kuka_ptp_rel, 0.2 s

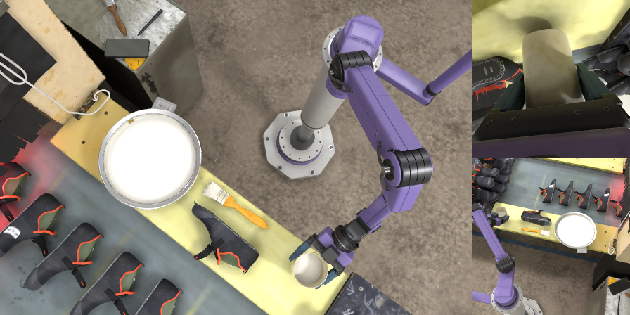R joints -14 -33 57 112 -116 51 168, 542 239 80, 82 -16 -55, 19 98 0, 83. Camera 598 60 1108, -18 -14 -97, -60 80 -1

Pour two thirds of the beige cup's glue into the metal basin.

PTP_REL {A1 -1.19, A2 1.40, A3 -7.08, A4 2.26, A5 6.06, A6 -1.52, A7 -6.09}
GRIP(76.4)
